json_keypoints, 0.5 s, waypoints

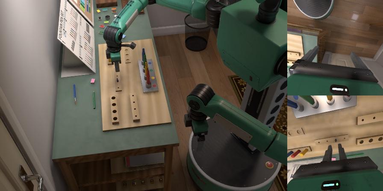R 537 -440 119, 0 0 -100, 42 91 0, 21. L 532 179 244, 0 0 -100, 42 91 0, 110. Base. Camera 1037 690 1230, -34 -59 -73, -85 53 -4
{"right": {"points": [536.9, -440.5, 239.4, 528.1, -458.9, 119.3, 545.2, -421.6, 119.4]}, "left": {"points": [532.0, 178.5, 363.8, 559.3, 237.5, 243.8, 504.7, 119.6, 243.8]}, "base": [0.0, 0.0, 0.000]}

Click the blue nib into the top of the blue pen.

{"right": {"points": [543.2, -441.7, 157.9, 534.7, -460.1, 37.9, 551.9, -422.9, 38.0]}, "left": {"points": [531.4, 178.4, 363.9, 558.7, 237.3, 243.9, 504.0, 119.4, 244.0]}, "base": [0.0, -0.1, 0.000]}
